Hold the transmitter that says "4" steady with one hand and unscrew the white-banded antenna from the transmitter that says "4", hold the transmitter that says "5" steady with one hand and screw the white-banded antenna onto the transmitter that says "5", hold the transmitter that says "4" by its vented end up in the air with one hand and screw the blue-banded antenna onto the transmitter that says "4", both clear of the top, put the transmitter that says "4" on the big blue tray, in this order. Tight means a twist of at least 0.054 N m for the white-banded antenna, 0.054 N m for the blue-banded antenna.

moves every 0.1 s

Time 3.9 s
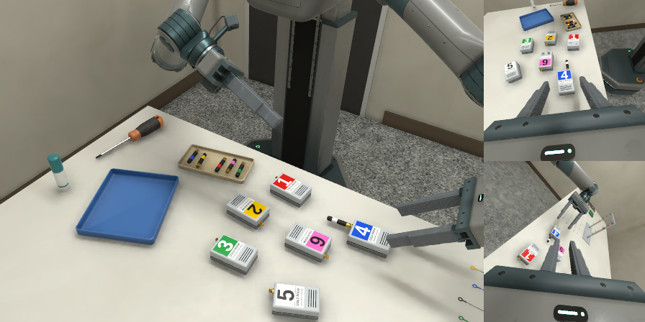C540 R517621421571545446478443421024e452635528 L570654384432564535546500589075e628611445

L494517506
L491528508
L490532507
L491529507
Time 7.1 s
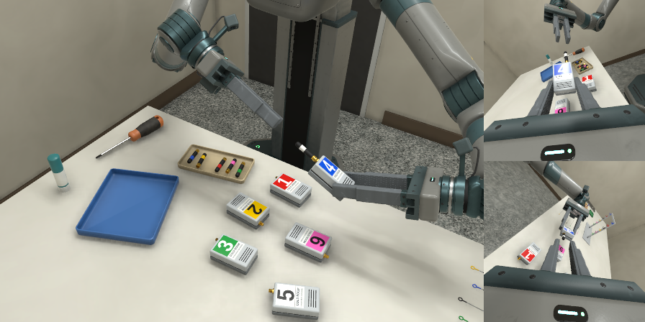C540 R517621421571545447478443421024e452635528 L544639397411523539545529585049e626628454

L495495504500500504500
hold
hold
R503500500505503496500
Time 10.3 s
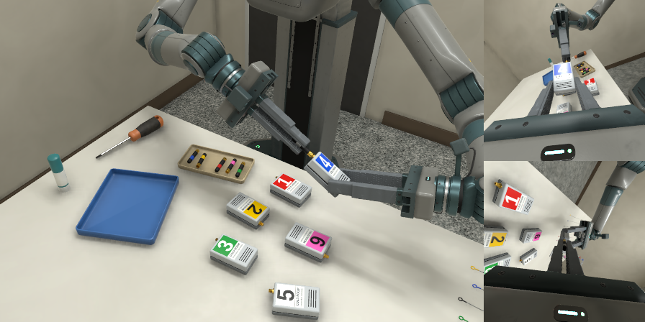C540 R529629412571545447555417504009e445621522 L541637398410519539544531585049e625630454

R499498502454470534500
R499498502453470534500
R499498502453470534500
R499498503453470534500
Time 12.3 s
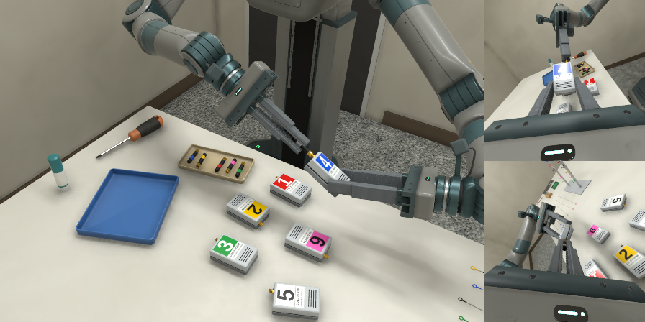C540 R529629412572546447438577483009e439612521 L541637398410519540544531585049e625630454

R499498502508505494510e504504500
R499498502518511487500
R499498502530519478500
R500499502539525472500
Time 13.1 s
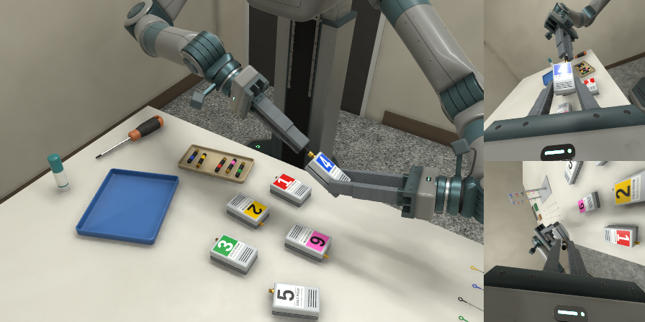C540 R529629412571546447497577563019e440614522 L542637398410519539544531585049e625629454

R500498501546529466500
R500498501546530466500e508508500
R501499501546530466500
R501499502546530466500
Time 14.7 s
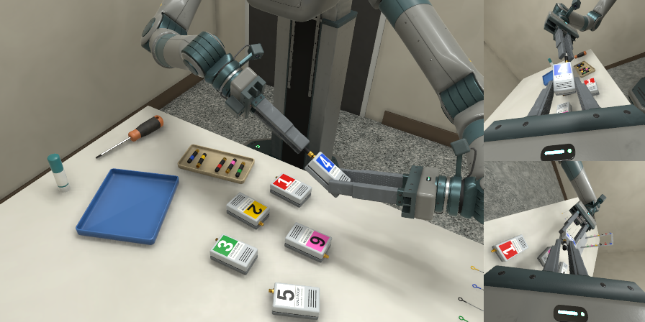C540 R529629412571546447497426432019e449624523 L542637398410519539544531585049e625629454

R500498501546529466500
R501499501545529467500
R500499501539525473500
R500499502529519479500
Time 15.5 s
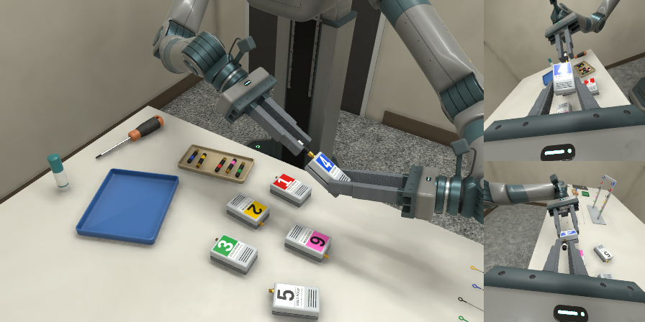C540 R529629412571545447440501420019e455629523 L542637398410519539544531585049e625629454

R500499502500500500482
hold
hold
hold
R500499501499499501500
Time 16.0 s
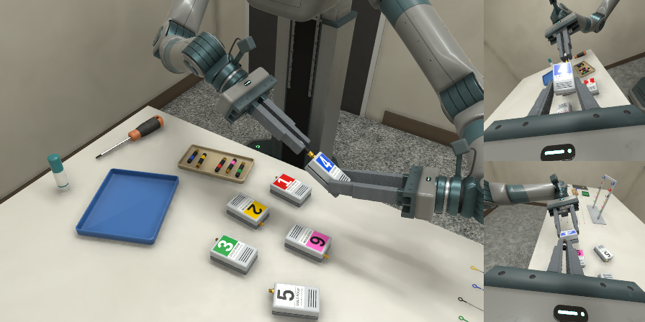C540 R529629412572545447440501420009e455629523 L542637398410519540544531585049e625629454

R500499502492495506500
R500498502483489513500
R500498502471482522500
R499498502461476529500
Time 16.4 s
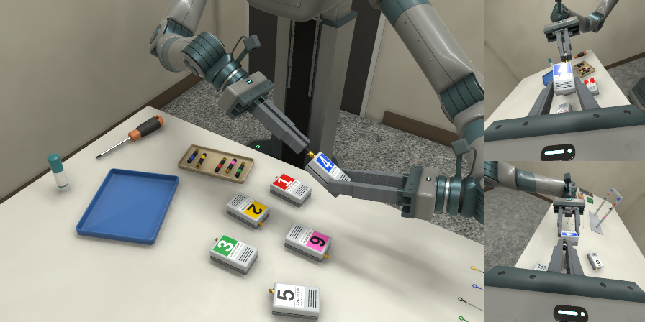C540 R529629412571546447451478415009e453628523 L542637398410519540544531585049e625629454

R499499502456472532500
R499499502454471534500
R499498502454471534500
R500498502453470534500
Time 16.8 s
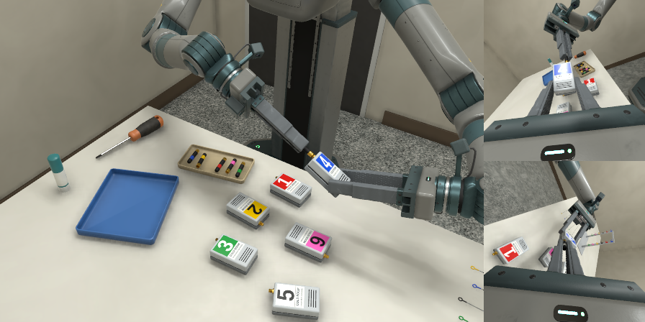C540 R529629412571546447507420441009e449624523 L542637398410519540544531584049e625629454

R499498502453470534500
R499498502453470534500
R499498502453471534500
R499498503454471534500
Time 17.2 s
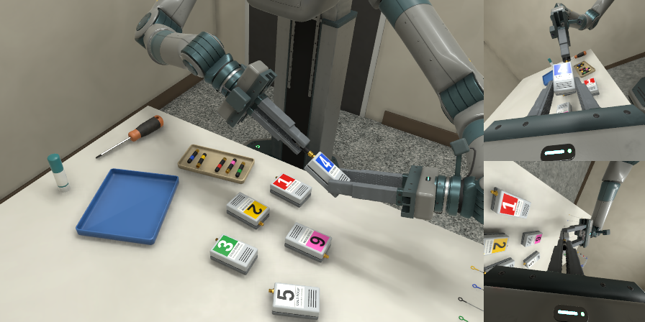C540 R529629412572545447555417504009e445621522 L541637398410519540544531585049e625629454

R499498503454471534500e497494498
R499498503454471534500
R499498502453470534500
R499498502453470534500
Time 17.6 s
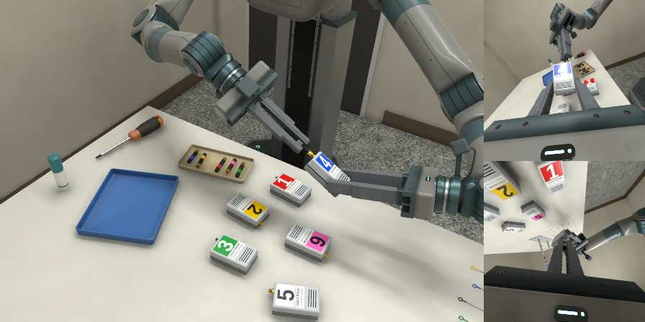C540 R529629412572546447569465563009e443618522 L541637398410519540544531585049e625629454

R499498502453470534500
R499498503454470534500
R499498503454470534500
R499498503454471534500
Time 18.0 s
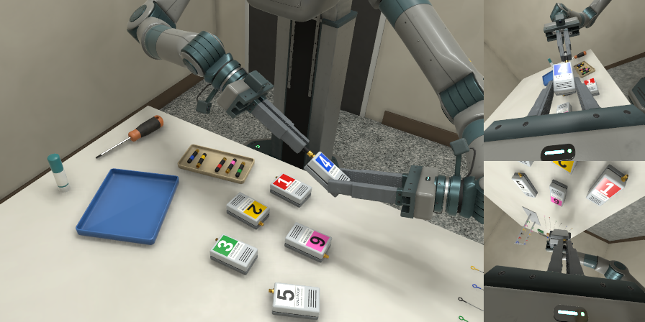C540 R529629412572546447546527585009e442616522 L541637398410519540544531585049e625629454

R499498503453470534500
R499498503453470534500
R499498502454470534500
R499498502454471534500
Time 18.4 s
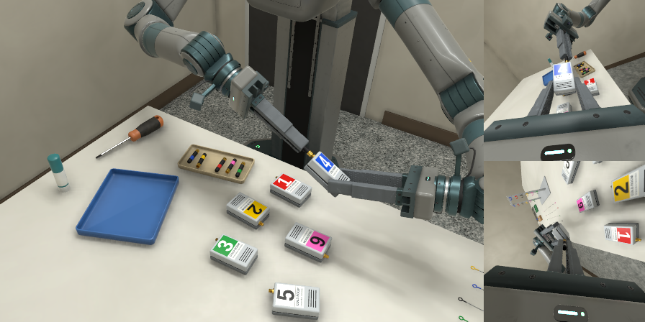C540 R529629412572546447487583554009e440614522 L541637398410519540544531585049e625629454

R499498502454470534500
R499499503455471533500
R499498502461475528500
R499498503470481522500
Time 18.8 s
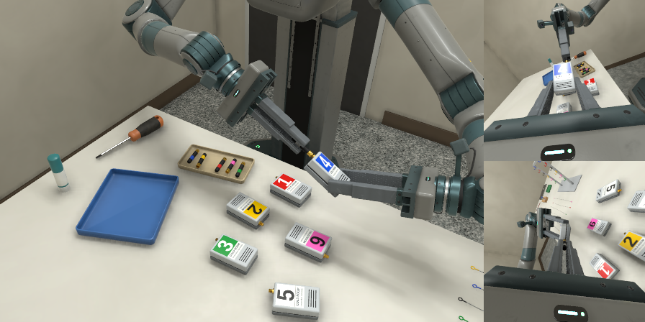C540 R529629412572546447447585502009e439613521 L541637398410519540544531585049e625629454

R499498502483489513500
hold
hold
R499498502500500500500
hold
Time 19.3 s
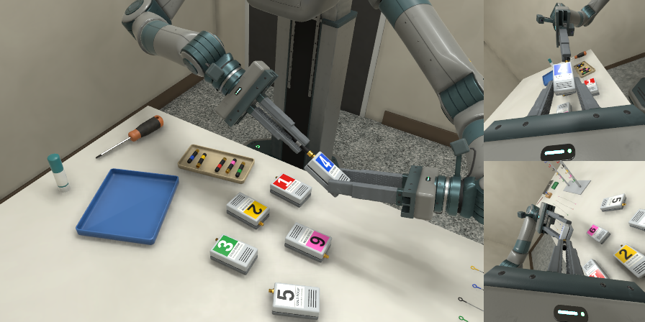C540 R529629412571546447438577484009e439612521 L541637398410519540544531585049e625630454

R499498503501501499510
R499498503508505494500
R499499502517511487500
R500499501529519478500
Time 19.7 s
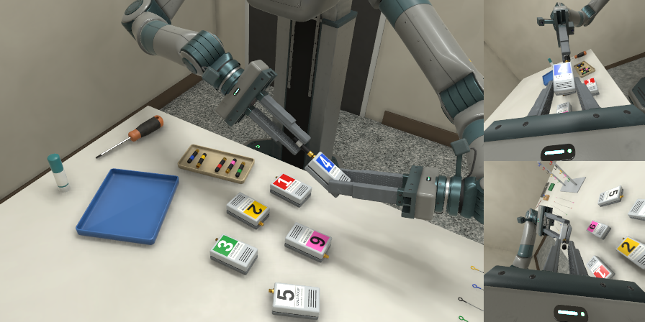C540 R528629412572546447443582494019e439612522 L542637398410519539544531585049e625629454

R500499501539525472500e507506499
R500498502544528468500
R500499502546529466500
R501499502546529466500
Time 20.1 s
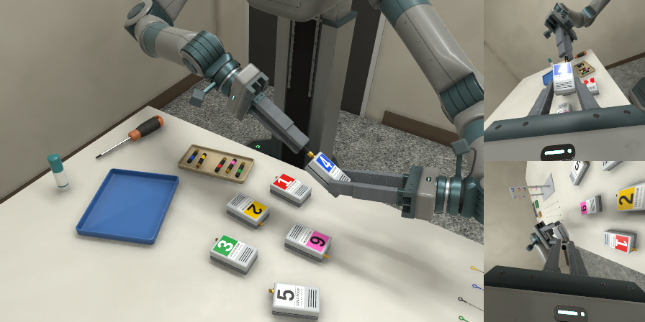C540 R528629412571546447483585551019e440614522 L542637398410519539544531585049e625629454

R501499501546529466500
R501498501546530466500
R500499501546530466500
R500499502546530466500
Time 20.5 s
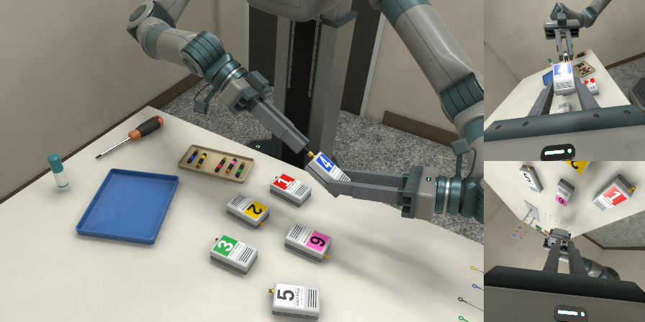C540 R529629412571546447543531585019e441616522 L542637398410519539544531585049e625629454

R500499502546529466500
R501498502546529466500
R501498501546530466500
R501499501547530466500
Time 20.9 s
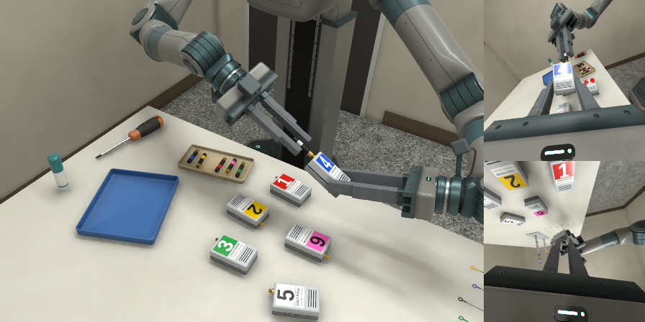C540 R529629412572546447568469566019e443618522 L542637398410519539544531585049e625629454

R500499501547530466500
R500499501546530466500
R500499502546530466500e511510500
R500499502546530466500
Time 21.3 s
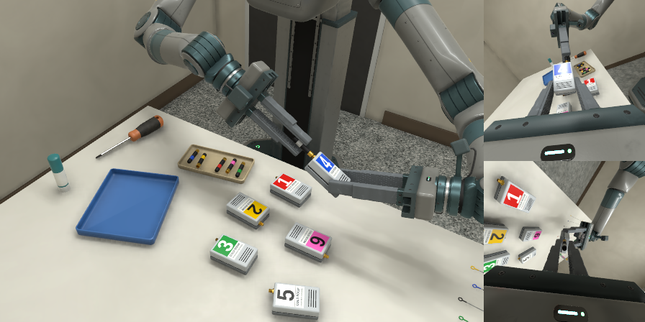C540 R529629412571546447553415499019e445620522 L542637398410519539544531585049e625629454

R500498502546529466500
R500499502546529466500
R500499501546529466500
R500499501547530466500
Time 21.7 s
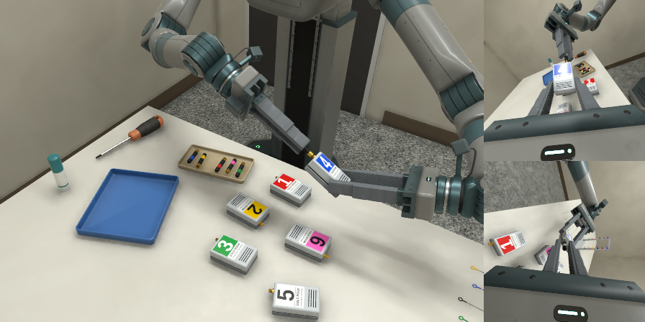C540 R529629412572545447504422438019e448624523 L542637398410519539544531585049e625629454

R500499501547530466500
R500498502546530467500
R500499502545529467500
R500498502538524472500
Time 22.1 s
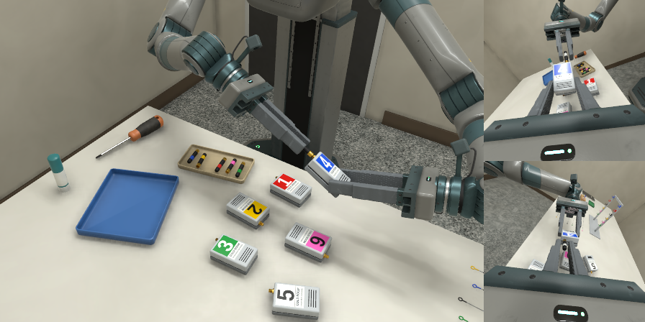C540 R529629412571546447453475415019e452627523 L542637398410519539544531585049e625629454

R500498502529518478500
R500499502517511488500
R500499501508505495500
R500498501
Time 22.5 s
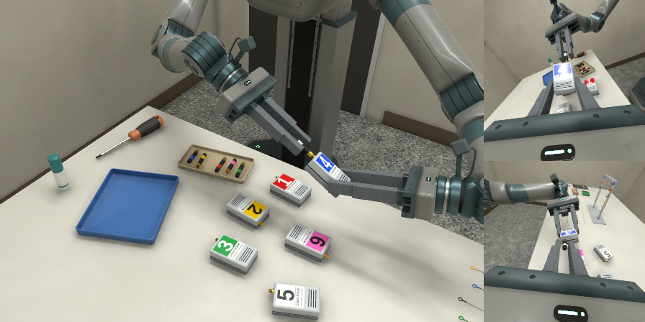C540 R529629412571546447440500420019e454628523 L542637398410519539544531585049e625629454

hold
hold
R500499502500500500482
hold
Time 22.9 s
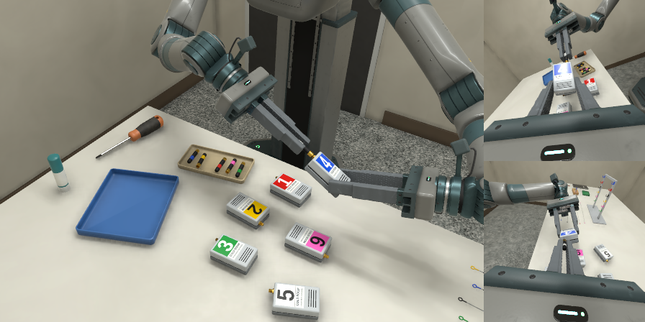C540 R529629412571546447440500420009e454628523 L542637398410519540544531585049e625629454

hold
hold
R500498502495497503500
R500498502487492509500
R500498502477485517500
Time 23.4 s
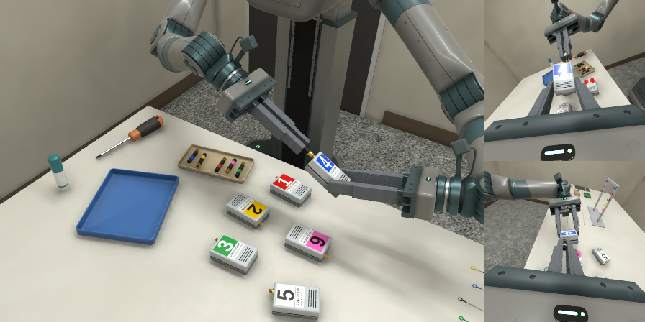C540 R529629412571546447443493418009e453628523 L542637398410519540544531585049e625629454

R500498502466478525500
R499499502458474530500
R499499502455471533500
R499498502454471534500
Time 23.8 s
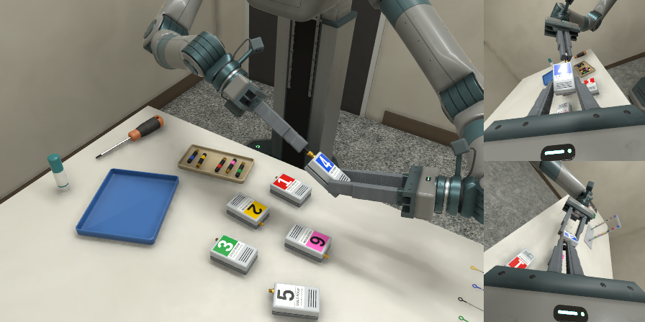C540 R529629412571546447487434426009e450625523 L542637398410519539544531585049e625629454

R500498502454470534500
R500498503453470534500
R499498503453470534500e495494499
R499498503453470534500
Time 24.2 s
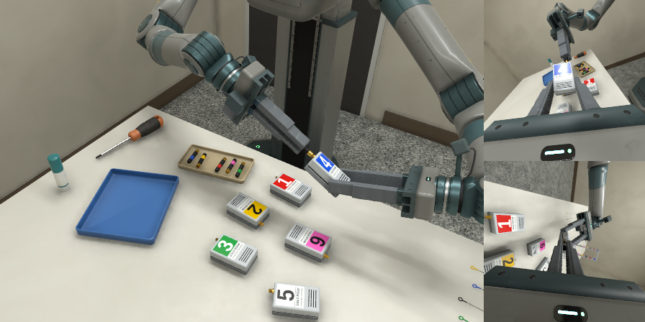C540 R529629412571545447540411478009e446622523 L542637398410519540544531585049e625629454

R499498502454470534500
R499498502454470534500
R499498503454470534500
R499498503454470534500
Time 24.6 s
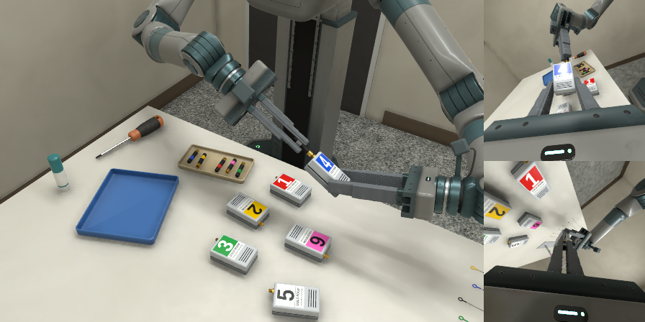C540 R529629412571545447569443544009e444619522 L541637398410519540544531585049e625629454

R499498503454470534500
R499498503454470534500
R499499503454470534500
R499498503453470534500
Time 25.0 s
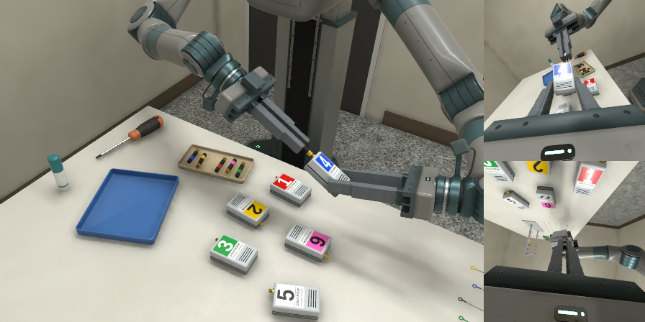C540 R529629412572545447555509583009e442616522 L541637399410519540544531585049e625630454

R499498502453470534500
R499498502454471534500
R499498502454471534500
R499498503454471534500
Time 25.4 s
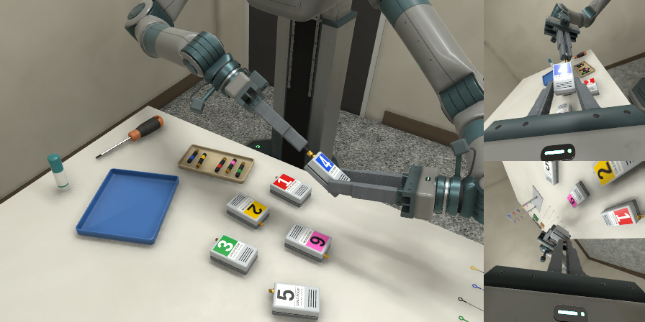C540 R529629412572545447508570571009e440614522 L541637398410519540544531585049e625629454

R498498502453470534500
R498498502453470535500
R498498502453471534500
R499498502458474531500
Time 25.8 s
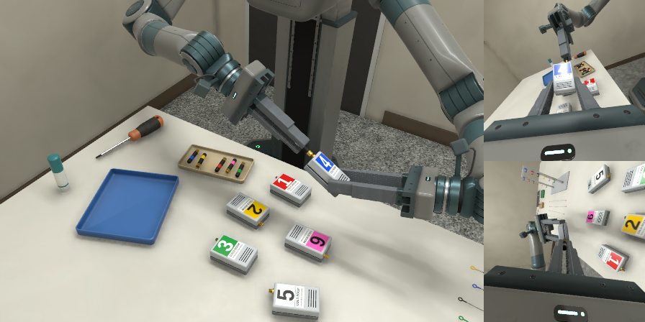C540 R529629412572546447455588516009e439613521 L541637398410519540544531585049e625629454

R499498502466479525500
R499498502476485517500
R499498502487492509500
hold
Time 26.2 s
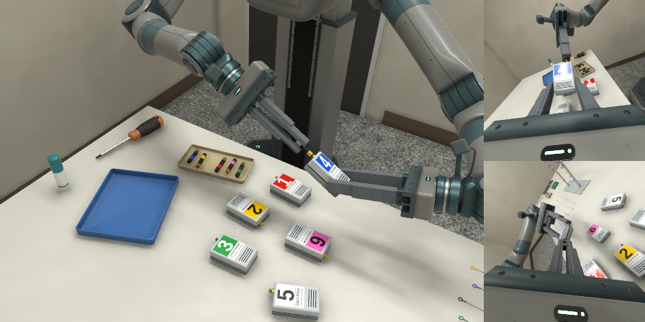C540 R529629412572546447439577484009e439612521 L541637398410519540544531585049e625629454

hold
hold
R499498502508506494510
R499498502518512487500
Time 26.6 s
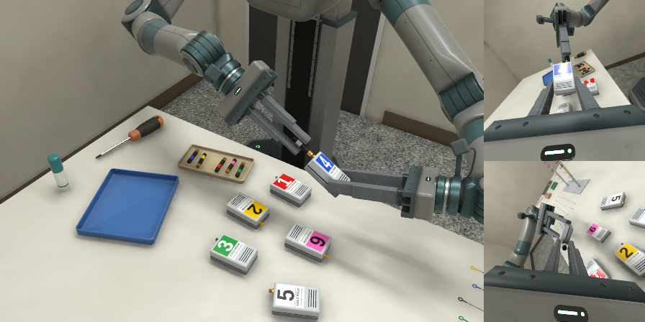C540 R529629412572546447439578486018e439612521 L542637398410519540544531585049e625629454

R499498502530519478500
R500499502539524471500e507507499
R500499502544528467500
R500499501546529466500
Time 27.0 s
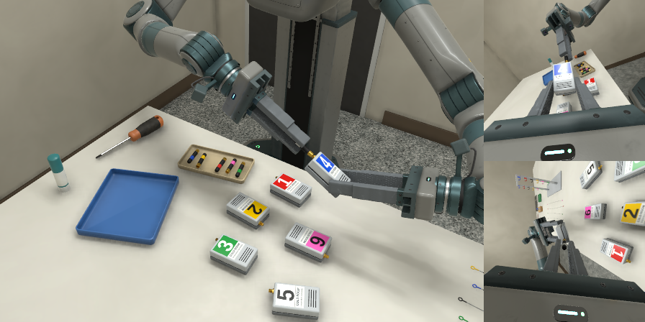C540 R528629412572546447470588536019e440613522 L542637398410519539544531585049e625629454

R500499501546530467500
R500499501546530466500
R501498502546530466500
R501498502546529466500
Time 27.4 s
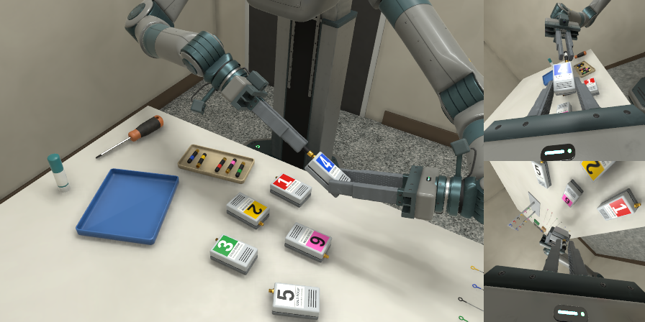C540 R529629412572546447531547583019e440615522 L542637398410519539544531585049e625629454

R501498502546529466500
R500499501546529466500e508508500
R500500501546530466500
R500499501547530466500
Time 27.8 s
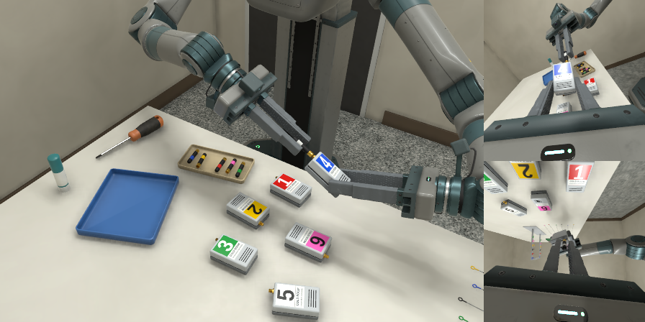C540 R529629412572545447567478571019e442617522 L542637398410519539544531585049e625630454

R501499502547530466500
R500498502546530466500
R500499502546530466500
R500499501546529466500
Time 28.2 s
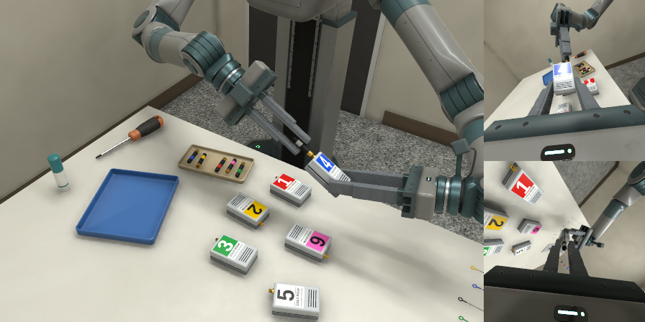C540 R529629412572545447561422516019e444619522 L542637398410519539544531585049e625629454

R500499501546529466500
R500498501546530466500e512509500
R500499502546530466500
R501499502547530466500
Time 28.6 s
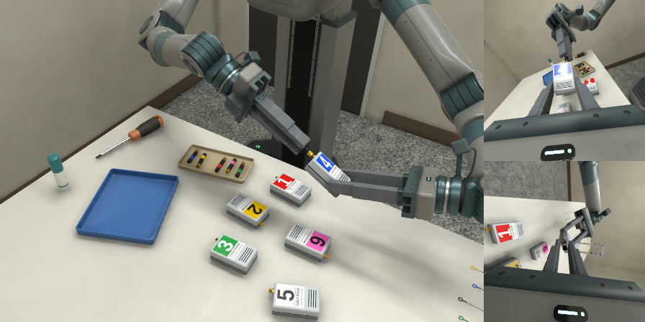C540 R529629412571545447518415451019e447623523 L542637398410519539544531585049e625629454

R500499502547529466500
R500499502547529466500
R499498501546529467500
R500499501545529468500
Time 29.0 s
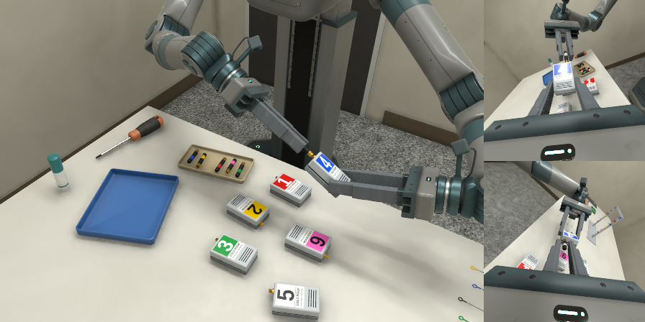C540 R529629412572546447464460416019e450625523 L542637398410519539544531585049e625629454

R501498502538525472500
R500499502529519478500
R500498502517511487500
hold
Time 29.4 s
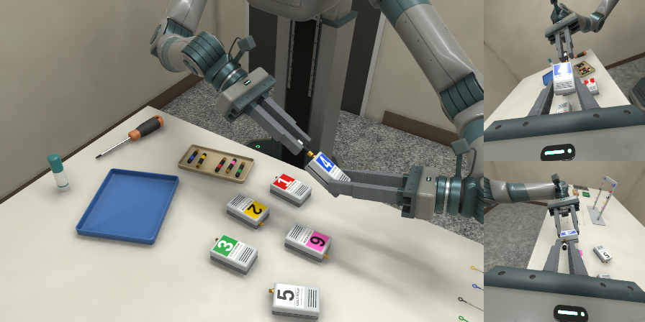C540 R529629412572546447441500420019e453628523 L542637398410519539544531585049e625629454

hold
hold
hold
R500499501500500500482
hold
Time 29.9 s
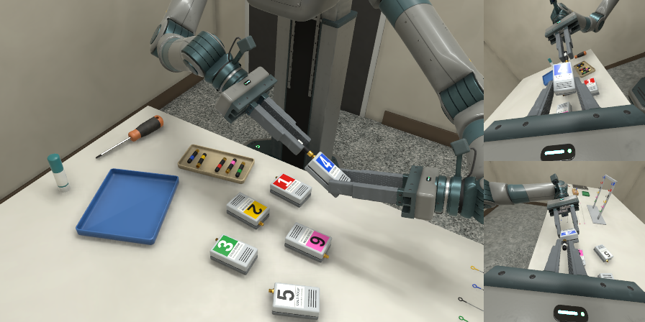C540 R529629412571546447440500420009e453628523 L542637398410519540544531585049e625629454

hold
hold
R500498502495497503500
R500498502488493509500
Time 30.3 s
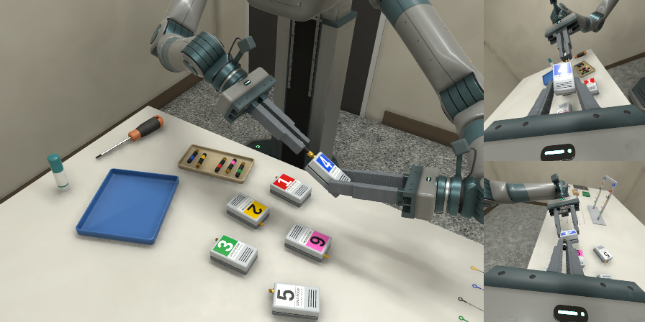C540 R529629412572546447441499419009e453628523 L542637398410519539544531585049e625629454

R500498502477486517500
R500498502466478525500
R499499502458473531500
R499498502454471533500
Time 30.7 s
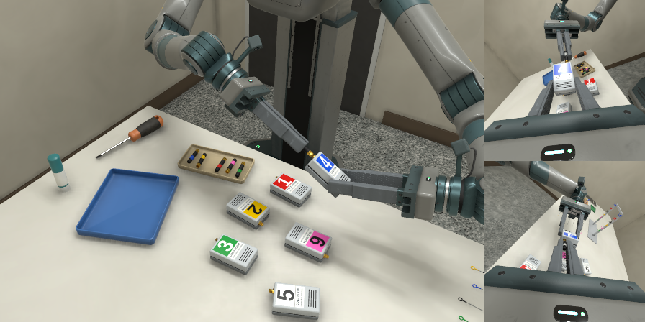C540 R529629412571546447474448419009e450625523 L542637398410519540544531585049e625629454

R499498502453471534500
R500498502453471534500
R499498502454471534500
R499499502454470534500
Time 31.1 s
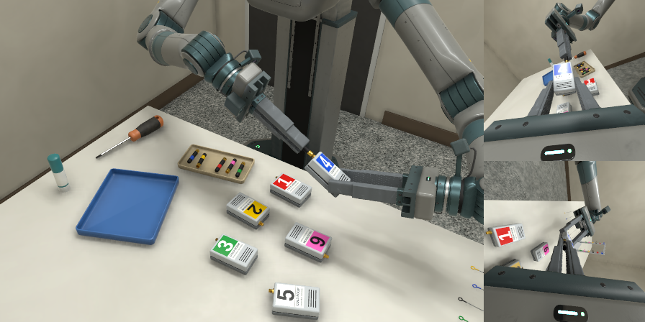C540 R529629412571546447528412462009e446622523 L542637398410519540544531585049e625629454

R499498502454470534500
R499498503453470534500
R499498503453471534500
R499498503453470534500e497496499
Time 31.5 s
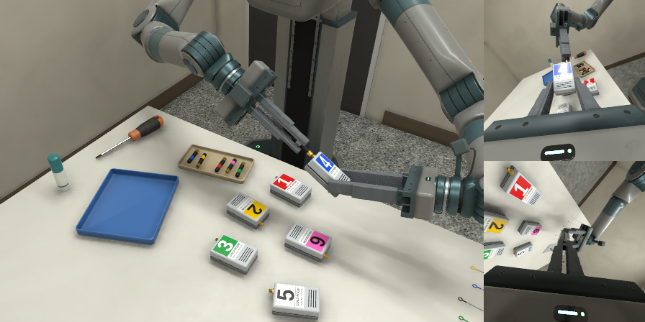C540 R529629412571545447563425520009e444619522 L542637398410519540544531585049e625629454

R499498502454470534500
R499498502454470534500
R499498503454471534500
R499498503453470534500
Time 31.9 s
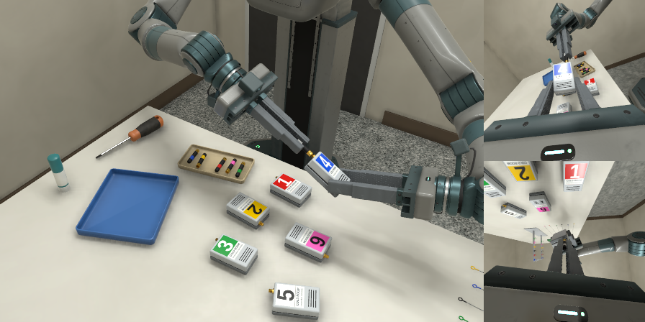C540 R529629412571546447563491577009e442617522 L541637398410519540544531585049e625630454

R499498503453470534500
R499498502454470534500
R499498502454471534500
R499499502454470534500
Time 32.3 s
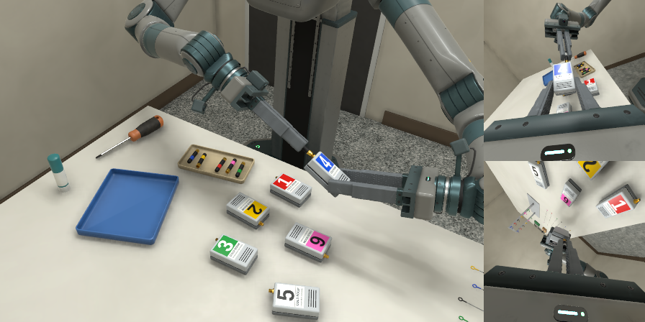C540 R529629412572546447528551582009e441615522 L541637398410519540544531585049e625630454

R499499503453470534500
R498498503453470534500
R499498503453471534500
R499498502454471534500
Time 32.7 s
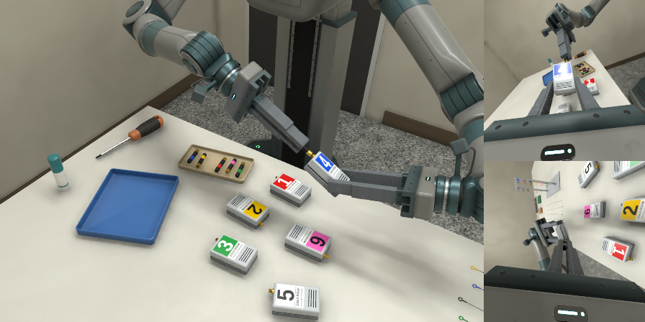C540 R528629412572545447473588539009e439613522 L541637398410519540544531585049e625630454

R499498502458473531500
R499498502466478526500
R499498502477485517500
R499498502488492509500
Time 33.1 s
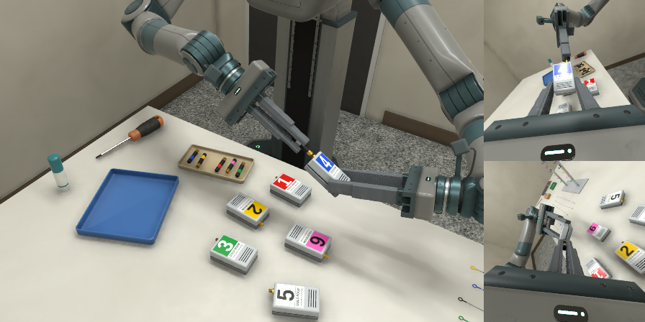C540 R529629412572546447439578486009e439612521 L541637398410519540544531585049e625630454

hold
hold
hold
R499498502508505494510
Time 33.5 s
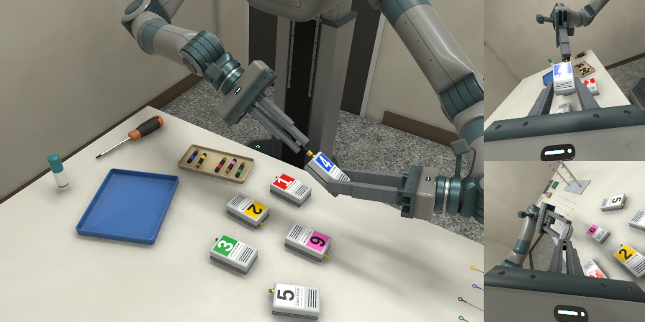C540 R529629412572546447439577484009e439612521 L541637398410519540544531585049e625630454

R499498502517511487500
R499498502530519478500
R500499502539525472500e506506500
R500499502544528468500
